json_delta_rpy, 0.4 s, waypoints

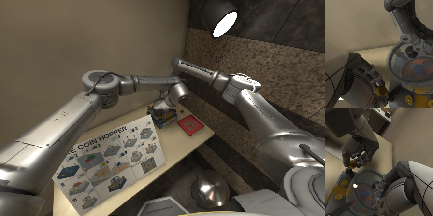R 710 -135 165, 0 1 -100, -23 97 1, 0, tips 18 47 132, 24 58 133, 6 59 134, -11 64 132. L 596 -78 125, 0 0 -100, -37 -93 0, 17, tips 16 -34 134, 25 -69 136, 6 -67 135, -11 -63 131. Base. Head -10 44. Camera 133 -14 647, 71 -12 -70, -17 -99 0

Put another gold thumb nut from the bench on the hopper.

{"right": {"position": {"x": -0.3, "y": -2.7, "z": -17.1}, "rotation": {"roll": -0.4, "pitch": 0.2, "yaw": 0.1}, "grip": 0.04, "thumb": {"thumb_x": -1.0, "thumb_y": -5.9, "thumb_z": 2.1}, "index": {"index_x": 0.5, "index_y": 3.4, "index_z": 1.6}, "middle": {"middle_x": 1.1, "middle_y": 3.4, "middle_z": 1.0}, "ring": {"ring_x": 0.0, "ring_y": -0.1, "ring_z": 0.0}}, "left": {"position": {"x": 0.8, "y": -2.4, "z": -4.7}, "rotation": {"roll": 0.0, "pitch": 0.1, "yaw": 0.0}, "grip": 0.03, "thumb": {"thumb_x": 1.1, "thumb_y": -19.5, "thumb_z": -7.3}, "index": {"index_x": -1.6, "index_y": 13.1, "index_z": -4.6}, "middle": {"middle_x": -0.1, "middle_y": 7.4, "middle_z": -2.9}, "ring": {"ring_x": 0.0, "ring_y": -0.4, "ring_z": 0.0}}, "head": {"pan": 0.0, "tilt": 0.1}}
